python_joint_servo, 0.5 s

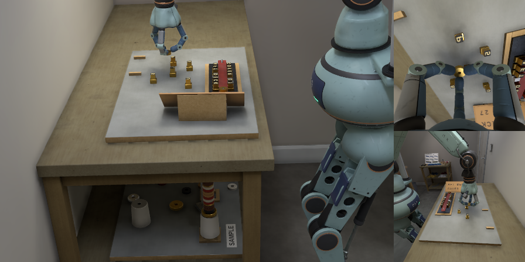R joints 11 39 91 1 45 -148, 541 -110 84, 1 -1 -100, -72 69 -1, 18, tips 0 -17 132, 15 9 132, -14 8 133. Torso joints 316. Base. Camera 390 1538 722, 4 -87 -49, -100 -2 -4
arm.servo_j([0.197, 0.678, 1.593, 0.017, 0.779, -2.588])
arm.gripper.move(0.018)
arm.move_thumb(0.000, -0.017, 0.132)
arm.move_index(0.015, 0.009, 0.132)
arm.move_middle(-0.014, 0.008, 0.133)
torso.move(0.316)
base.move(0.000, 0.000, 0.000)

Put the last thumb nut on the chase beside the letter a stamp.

arm.servo_j([0.249, 0.472, 2.007, 0.035, 0.575, -2.814])
arm.gripper.move(0.003)
arm.move_thumb(0.000, -0.014, 0.131)
arm.move_index(0.011, 0.007, 0.130)
arm.move_middle(-0.010, 0.005, 0.130)
